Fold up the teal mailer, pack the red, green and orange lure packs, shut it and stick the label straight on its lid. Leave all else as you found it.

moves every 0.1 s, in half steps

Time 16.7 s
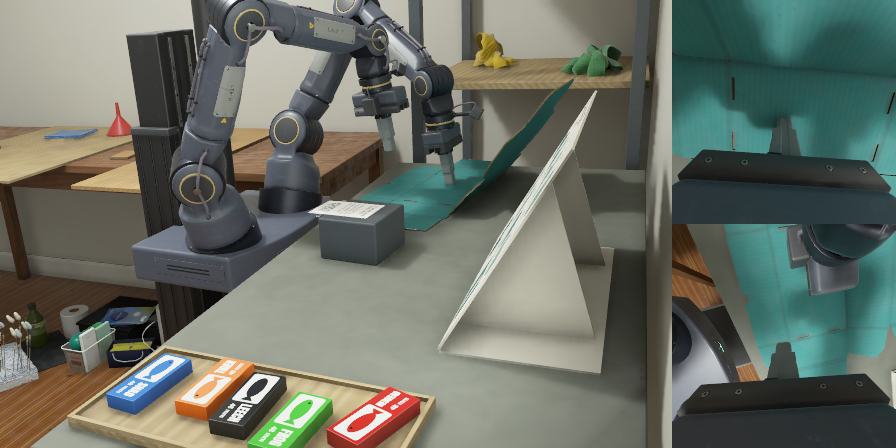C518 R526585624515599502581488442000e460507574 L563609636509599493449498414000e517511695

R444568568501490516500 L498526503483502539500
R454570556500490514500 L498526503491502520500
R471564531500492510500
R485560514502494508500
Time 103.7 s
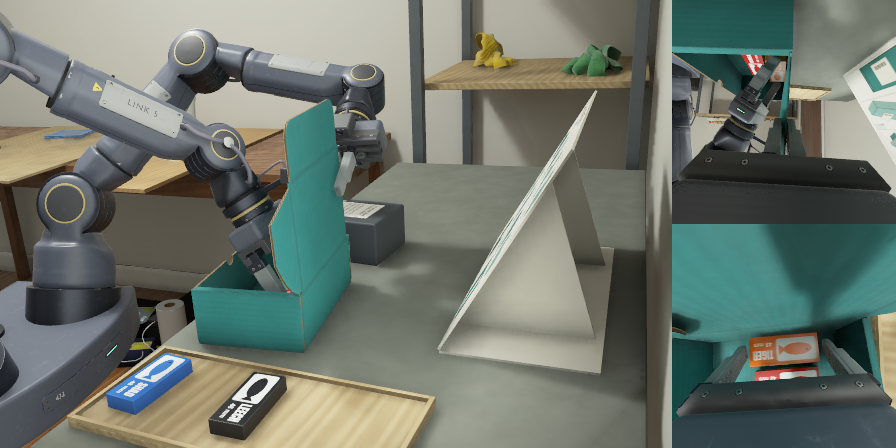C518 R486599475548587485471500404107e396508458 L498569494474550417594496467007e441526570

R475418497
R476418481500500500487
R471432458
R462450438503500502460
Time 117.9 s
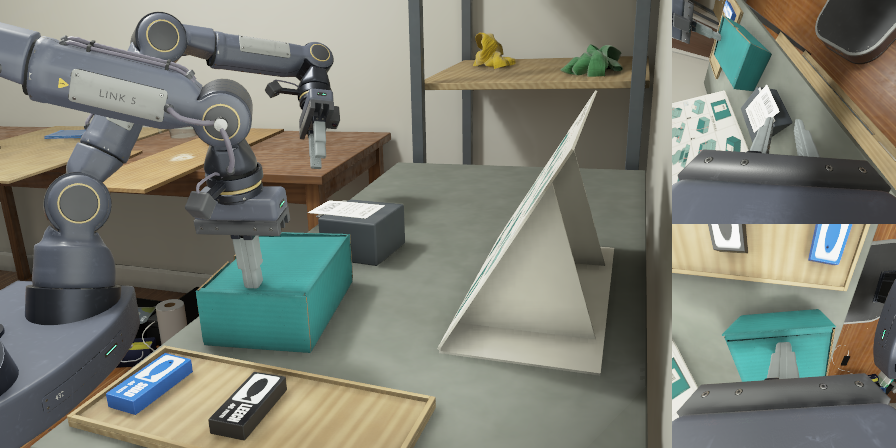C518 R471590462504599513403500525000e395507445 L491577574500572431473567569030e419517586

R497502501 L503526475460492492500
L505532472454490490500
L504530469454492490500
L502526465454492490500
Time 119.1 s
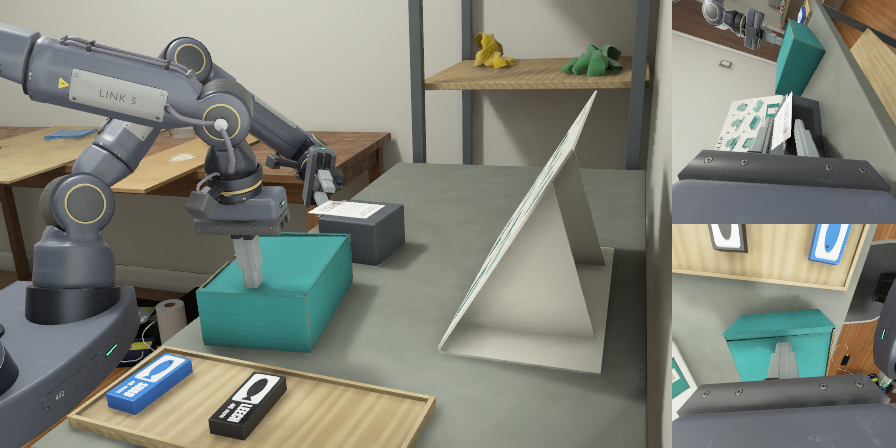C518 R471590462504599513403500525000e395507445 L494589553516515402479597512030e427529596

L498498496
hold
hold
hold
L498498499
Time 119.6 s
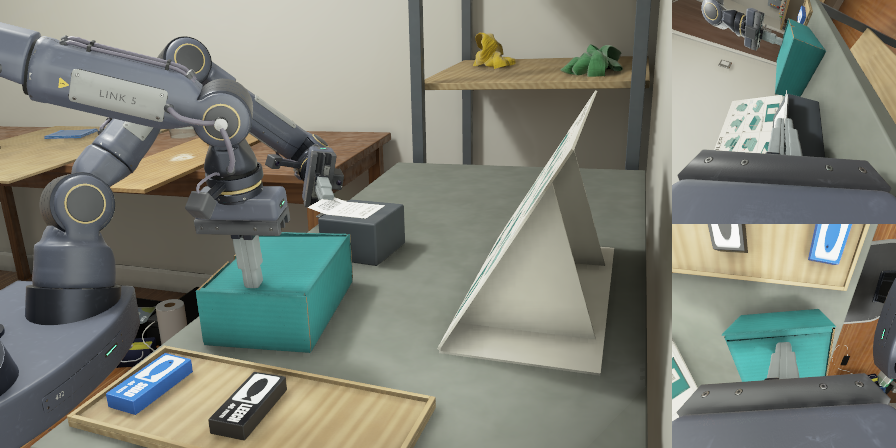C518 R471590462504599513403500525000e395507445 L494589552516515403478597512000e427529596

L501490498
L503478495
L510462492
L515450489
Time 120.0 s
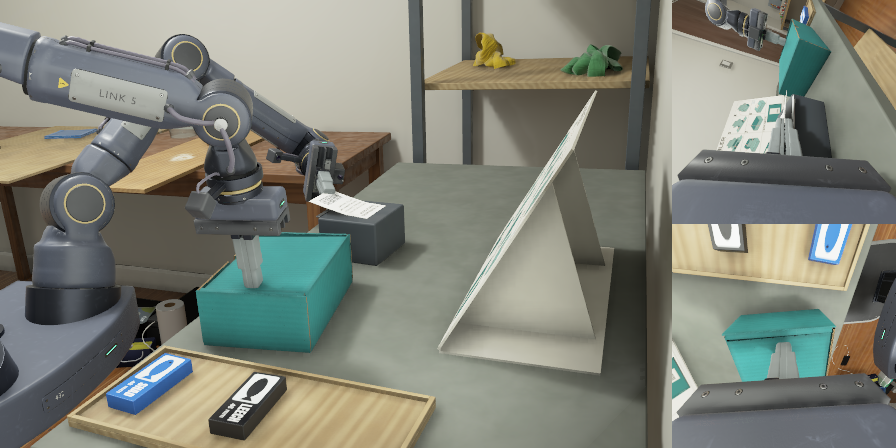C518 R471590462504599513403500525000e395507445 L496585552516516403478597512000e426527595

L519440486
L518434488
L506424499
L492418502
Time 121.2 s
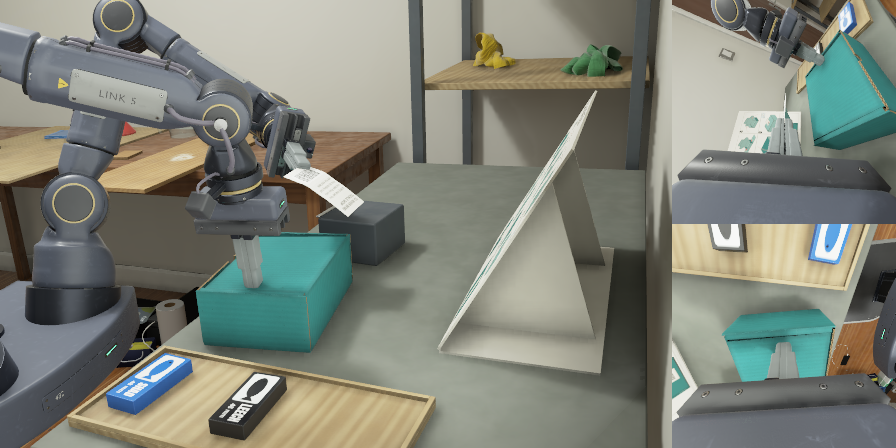C518 R471590462504599514403500525000e395507445 L486564508530522407468594511000e405507579

L447514396505482511500
L444518416504486508500
L449518436504492505500
L458518452
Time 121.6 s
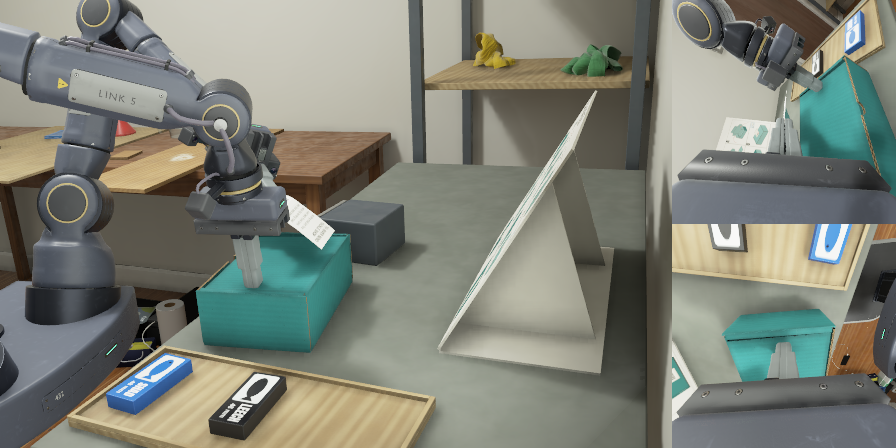C518 R471590462504599514403500525000e395507445 L475568489538527411461591511000e401505577

L471512468
L481506482
L490502490
hold
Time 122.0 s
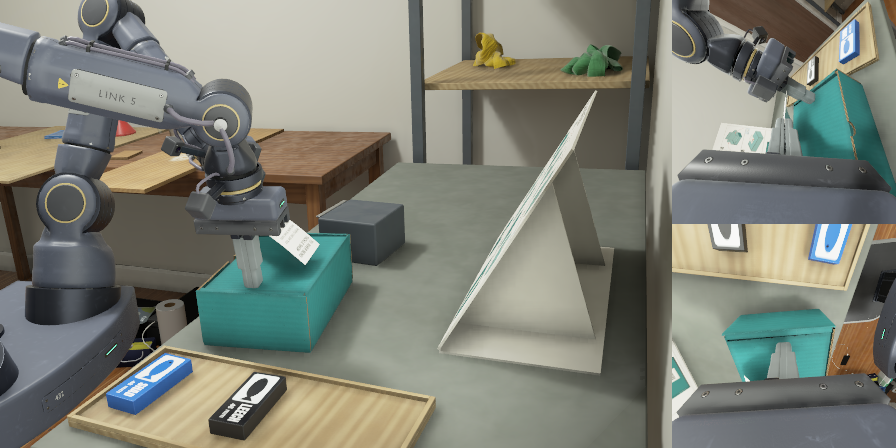C518 R471590462504599514403500525000e395507445 L470570484538527412460591511000e402505576

hold
hold
L496508499
L491520496
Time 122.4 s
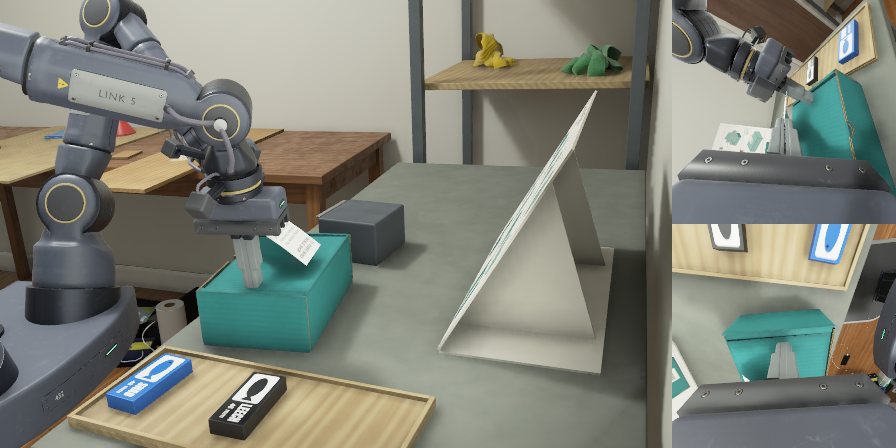C518 R471590462504599514403500525000e395507445 L470572484538527412460591511000e403506576

L491526496502500508500
R500498500 L489528498505500518500
R514476505494500501500 L489530502509500523500
R531454511491502503500 L489530502507500525500e510506507
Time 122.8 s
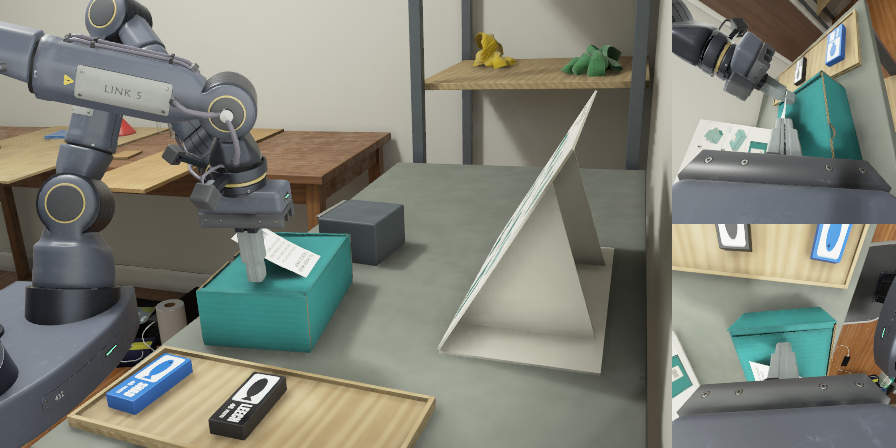C518 R472588462504599512403500525000e395507446 L468577483535534412451586514000e405506576

R548464526488502504500 L491528503505500518500
R559488541488502504500 L491524503503500509500
R552514552488500504500 L492520502
R536528554489500502500 L493514500
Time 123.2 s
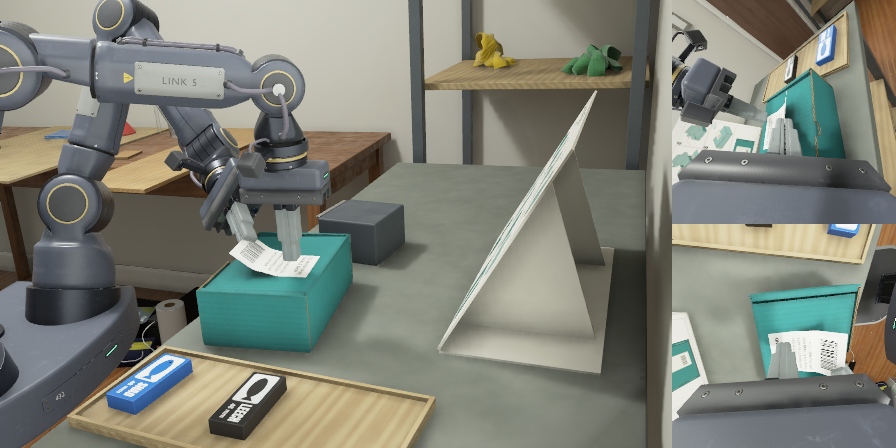C518 R483585471500600503404499526000e407514456 L467583484532539413443581516000e408508577

R517534536 L496506499500500500500
R504530512 L497500501500500500513
R498518499
R497512498500502500500
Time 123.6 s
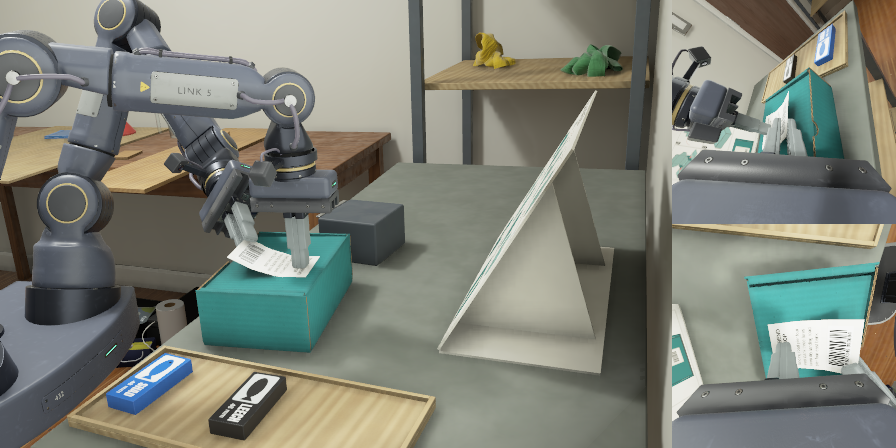C518 R486590475501600500404500526000e410517460 L466584484531539413443581515013e409508577

L498500499
L497500501500500500503
R497510498 L493496510
L489490526500500500503
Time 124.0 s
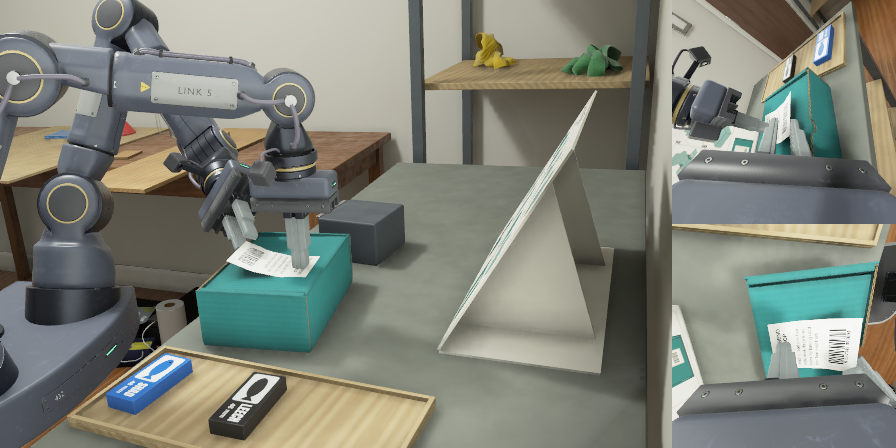C518 R486590475500600500404500527000e410517460 L466583486531539413443581515019e408508577

L482484548
R497508498 L476480563502500497508
R494494498 L476474566507504486500
R484482501 L480470564515510474508
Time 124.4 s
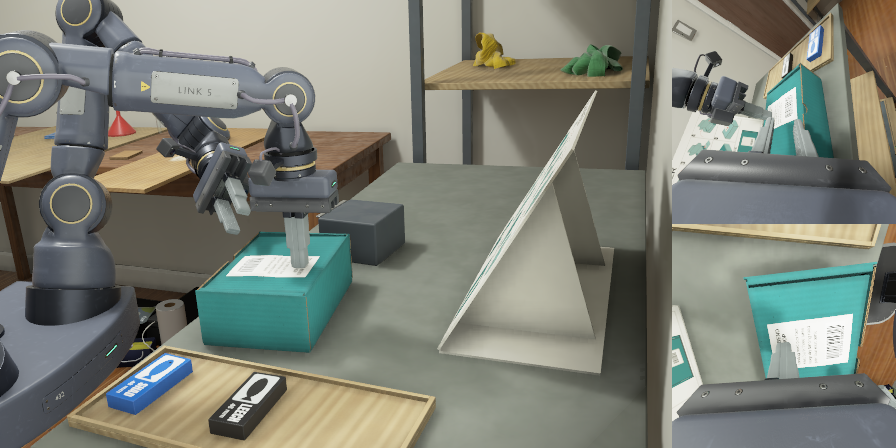C518 R485589475500600500404500527000e410517460 L461579499533540414449584519034e392504577

R460484509 L487464559519512469500
R439498514 L492456558518512466507
R456512511 L497454551518512466500
R483520503 L501456544516510470503
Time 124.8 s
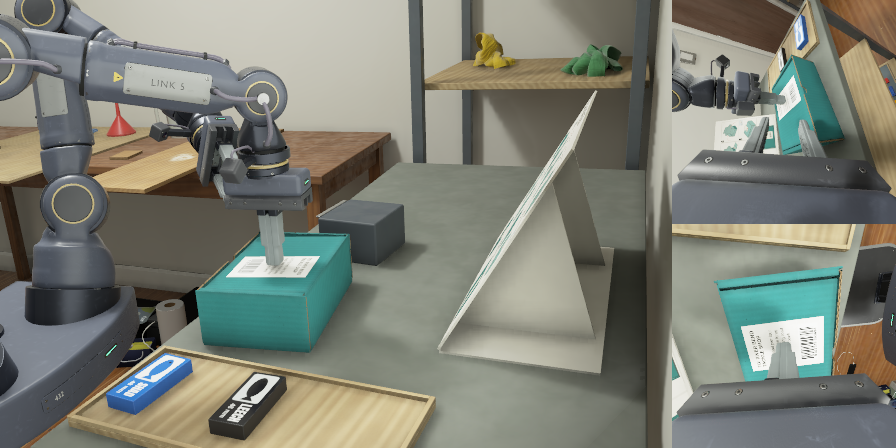C518 R477589478500600500404500527000e403512459 L460571510535543417470589533042e376502573

R498516499 L502466533510506478500
L501478520507504486500
R494494501 L499490509
R486482503 L499496502
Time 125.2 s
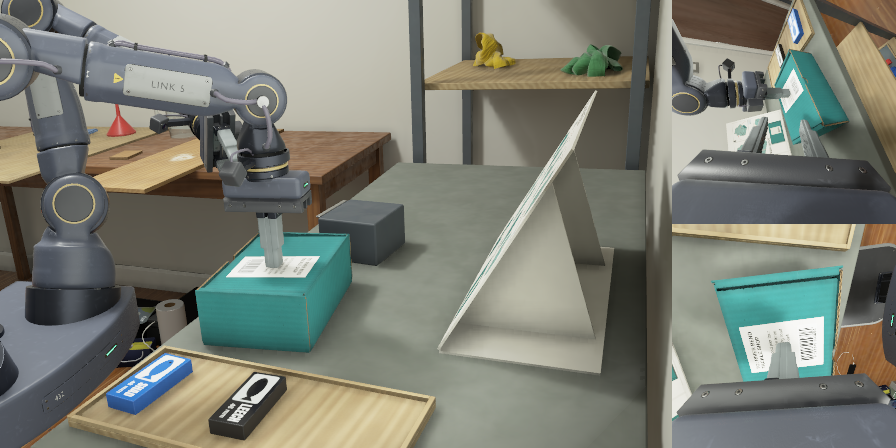C518 R476589478500600500404500527000e402512460 L461566515537544418481590540045e371502571

R462484510
R441498515
R454512510
R482520502
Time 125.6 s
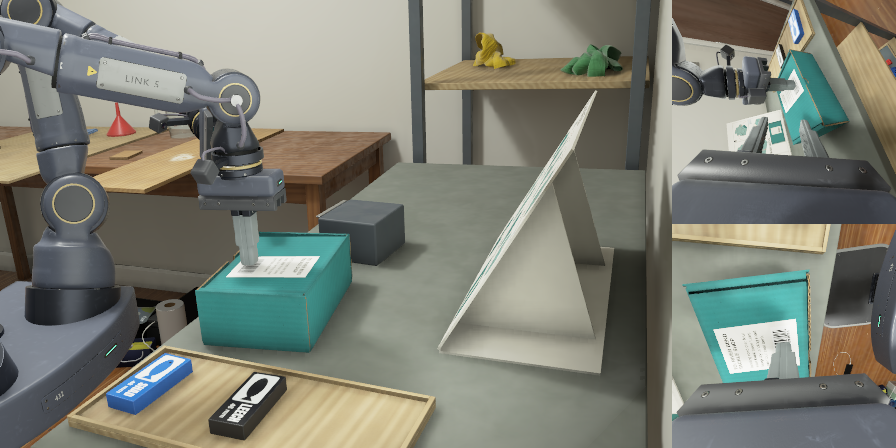C518 R467589480500600500404500527000e396508458 L460566515537544418481590540045e371502571

R498516499
hold
R500492500
R498472499500498500519
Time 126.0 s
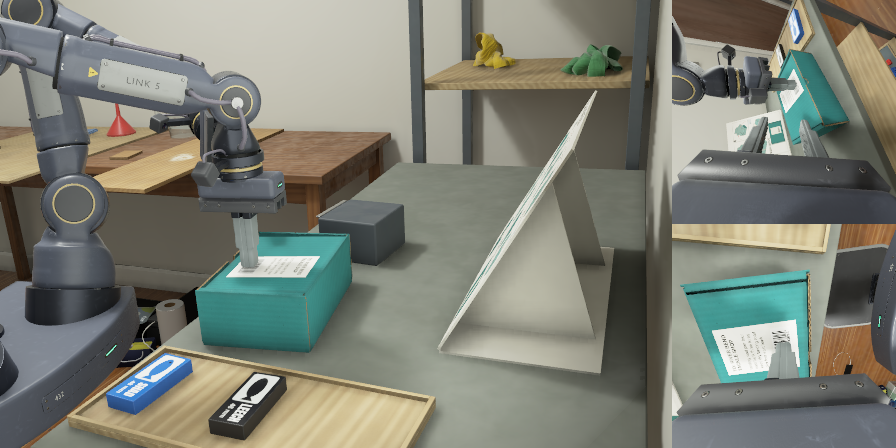C518 R467590480500600500404500527000e396508459 L461566515537544418481590540045e371502571

R495434487507498497500
R490408469515500496537
R486416439519502494500
R482440420518500495540
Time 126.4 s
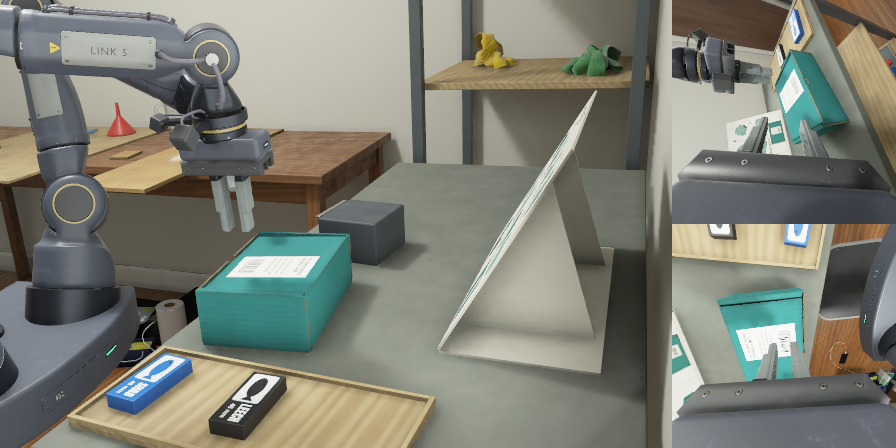C518 R466573471504599511404501527025e389504450 L460566515537544418481590540045e371502571

R484462428514500497528
R487476448511500498500
R493488475
R497496491
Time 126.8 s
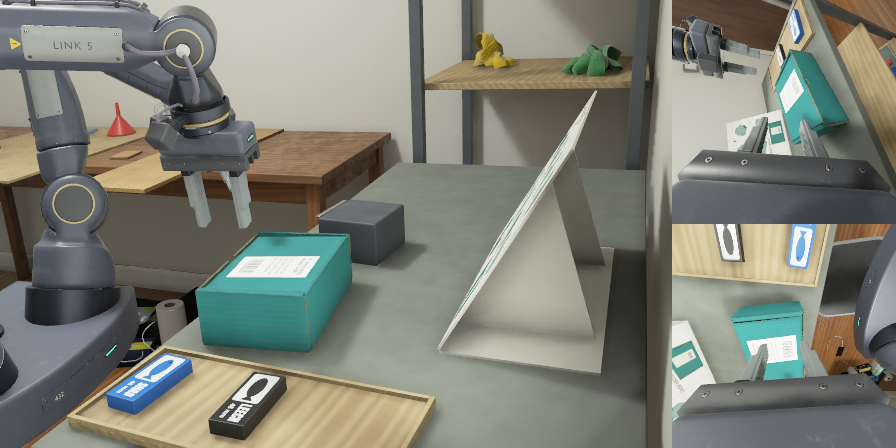C518 R464568462505598517404500527046e384503442 L461566515537544418481590540045e371502571

hold
hold
hold
hold
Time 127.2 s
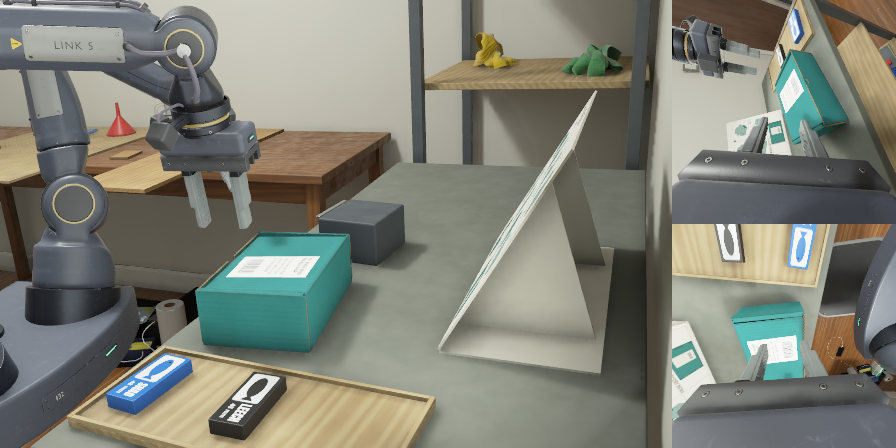C518 R464569462505598517404500527046e384503442 L461566515537544418481590540045e371502571

hold
hold
R497498501
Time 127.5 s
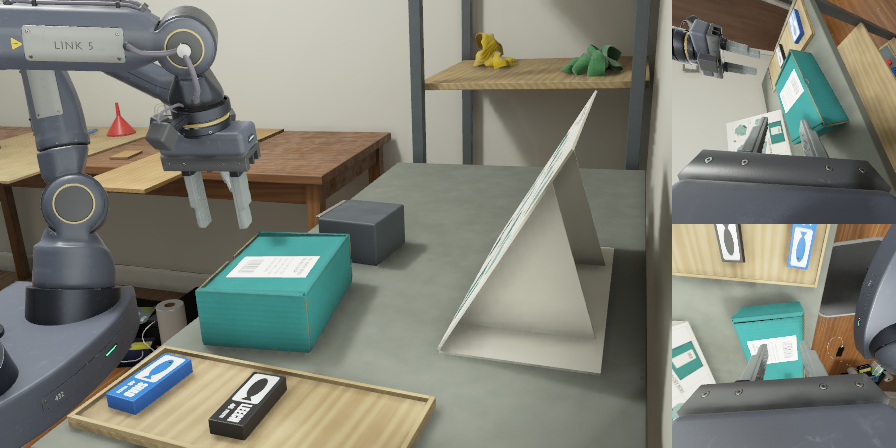C518 R464569462505598517404500527046e384503442 L461566515537544418481590540045e371502571

done
